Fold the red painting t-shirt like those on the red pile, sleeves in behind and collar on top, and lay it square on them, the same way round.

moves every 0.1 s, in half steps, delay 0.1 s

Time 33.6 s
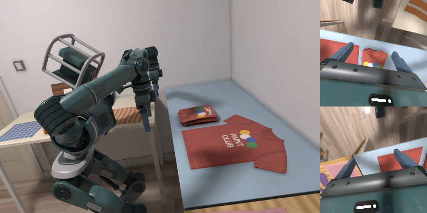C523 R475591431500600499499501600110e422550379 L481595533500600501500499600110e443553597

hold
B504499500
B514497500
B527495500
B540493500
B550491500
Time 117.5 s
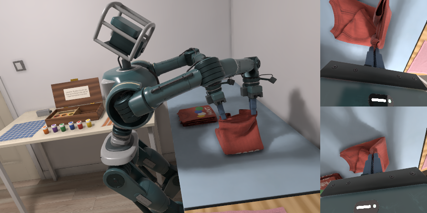C523 R586616469500598482500482402004e533547425 L555614467522596483500483402004e536558550

hold
hold
hold
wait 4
R499502503 L499502503
R501506506 L499506507
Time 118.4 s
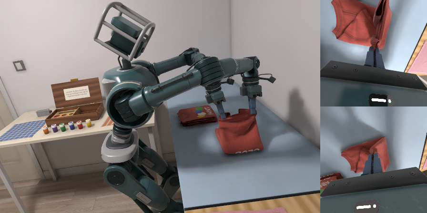C523 R586616470500598482500482402004e533548427 L555614468522596483500483401004e536558552

R500510513497500499500 L500510513497500499500
R500516518496500500500 L500514518496500500500
R501522524494500501500 L498520523494500501500
R501526529493500499500 L499526530492500502500
R499528530493500499500 L498530532492500502500
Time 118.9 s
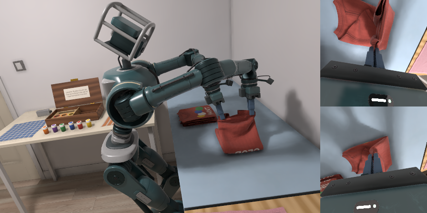C523 R586620474499598479500479402004e535551434 L555618473522595480500479402004e536561560

R500530531493500499500 L498530532493500499500
R502532530493500499500 L499530530493500499500
R501532529493500499500 L499530530494500501500
R501530529493500499500 L498530528494500501500
R501530529493500499500 L500532527493500499500
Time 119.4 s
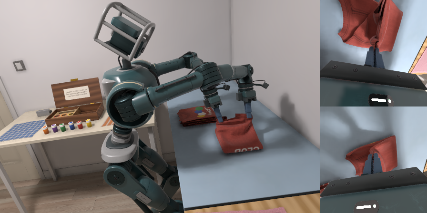C523 R586628482500596473500473404004e536556443 L555626481522594474500474404004e534566569

R500532527493500499500 L500532527494500501500
R501532524493500499500 L499530525494500501500
R501532524494500501500 L499530525494500501500
R501532524494500501500e489546541 L501532524493500499500
R502532521495500498500 L499532521493500499500
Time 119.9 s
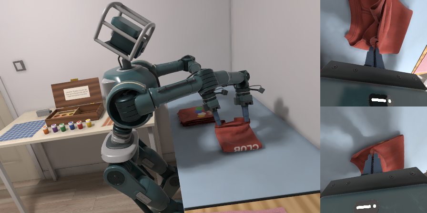C523 R586637490499594467500467406004e534568458 L555635489522592468501467405004e531574580

R502532517495500498500 L499530516494500501500
R503526514495498498500 L500526513496500500500
R501522511496498500500 L501520511497500499500
R501514506 L499514507
R499508503 L499508503498500501500
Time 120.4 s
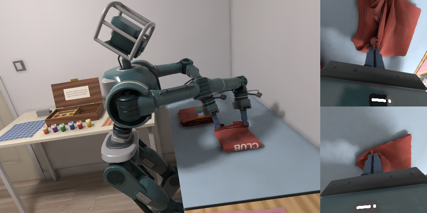C523 R586644494500593463500463407004e531576466 L555642493522591464500463407004e528578584

hold
hold
hold
hold
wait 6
R501500506500500500510e495520512 L500500504500500500510
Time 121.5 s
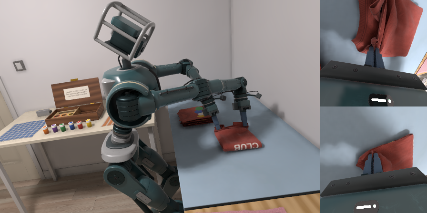C523 R586645494500593463500463407004e530577467 L555643493522591464501463407004e528578585

R501502506500500500518e495530512 L499500507500500500518
R498504505503502501500e499518498 L500500509504500500500
R501500506506500499510 L500500509509500500508e505484493
R501500511511500499500 L501500511513500500500
R501502515518500500500 L501500515515500499500
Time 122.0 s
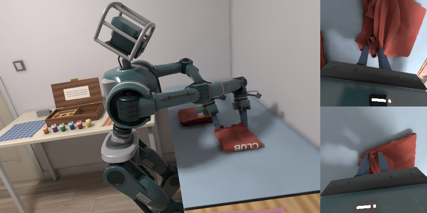C523 R586645496500594466500466406026e530580466 L555643495522592468501467406027e528577585

R500504518521500501500 L500504518520500499500
R499504521522500500500 L501504520522500500500
R498504523522500500500 L500504522523500502500
R500502522522500500500 L500502522522500500500
R500502522522498500500 L500502522522500500500
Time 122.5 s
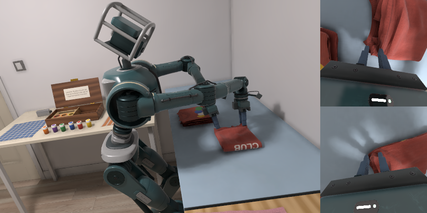C523 R586646501500599485500485401026e534579457 L555644500522597486500486401027e531573580

R499500521521500501500 L500498522520500499500
R500492518516500501500 L501492520513500500500
R499484516509500500500 L501484515509500500500
R499474507504500500500 L501474506506500499500
R500466500502500499505 L499466498503500501504
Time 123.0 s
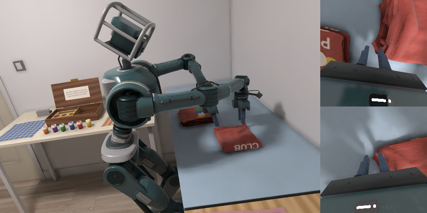C523 R586643506500600500500500400026e535578451 L555640505522597500501500400027e532568577

R501460488 L499460489
R498458483 L500460482
R500474487 L500474487
R500492496
hold
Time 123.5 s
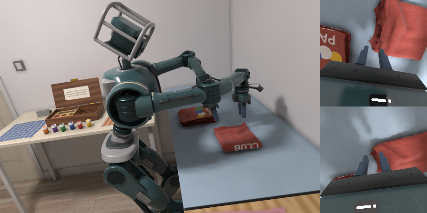C523 R586635504500600500500500400031e536574447 L555633502522598500500500400031e532565575

hold
R500496491501500502515 L501498493500500500515
R500494482 L501496484
R499488467 L500492469502500499500e511490463
R498486456502500499500 L499488453504500498500e514486448
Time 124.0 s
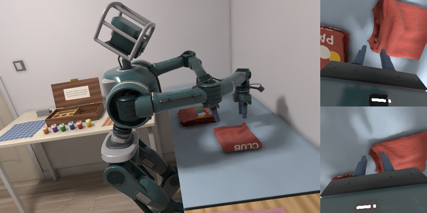C523 R586634500499600500500500400046e537573442 L555632499522598501500501400046e533564572

R500484442504500500500 L501486439504500500500e516492438
R500486433 L500490433e514496430
R500492428503500501500 L501494430503500501500
R498496429504500500500 L500496428504500498500
R498502429504500500500 L500502428504500500500
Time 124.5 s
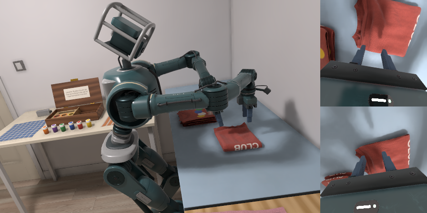C523 R586631482500600504500504400046e537571422 L555629481522598504501504400046e537562552

R499506431505500502500 L501506428504500500500
R501512430505500502500 L501510426504500500500
R501516428506500499500 L501514426506500499500
R501518435504500500500 L501516435
R501518444503500501500 L501516444504502498500
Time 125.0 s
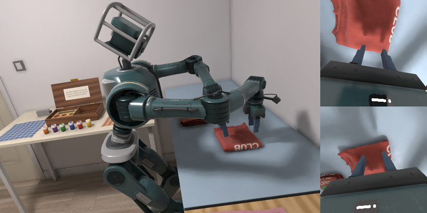C523 R586633464500600508500509400046e533573408 L555632463521597509501509400046e536565534

R499514462503500501500 L500512460
R499510476 L501508475
L501504488
R501500497
L500500500500500500500
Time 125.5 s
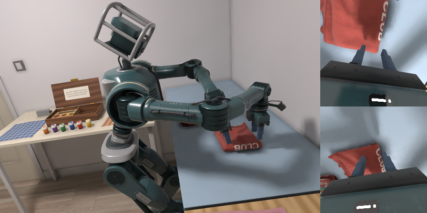C523 R586636457500599510500510401046e530575401 L555634455522597510500510401046e533568523

hold
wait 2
R500502500501498502492 L500502500500498500493
R500506500502498504500 L500506500501498502500
R500512500501498506500 L502510499502498504500
R499516498503496510500 L502516499503496505500
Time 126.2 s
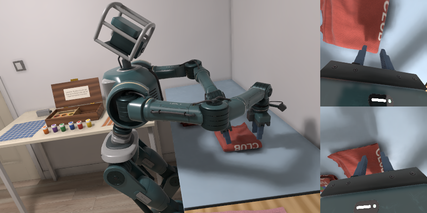C523 R586637457497599511501511401038e531576402 L555636455520597511501511401039e533569522

R499520498503494514500 L502520499503496505500
R499522498503494514500 L502522499502496508500
R497522499503494514500 L501522502502494508500
R497522499502494513500 L498522501504494507500
R498522501502496508500 L499522498
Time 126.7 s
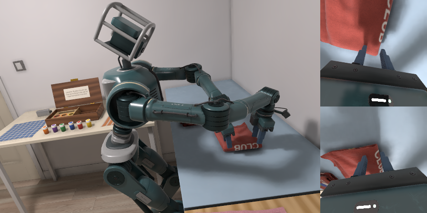C523 R586643456484598512504513401038e532579406 L555641455514598514505513401039e532572520

R500522500 L500524500
R500522500 L501522502
R500522500 L500522500
R500520500 L500520500
R500518500 L500518500
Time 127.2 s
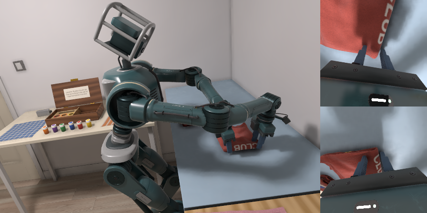C523 R586649456482597513505514401038e533582409 L555647455512598515505514401039e531576518

R500514500 L500512500
R502508499 L500508500
R502506499
hold
hold
R500504500498500501496 L500506500498500501496
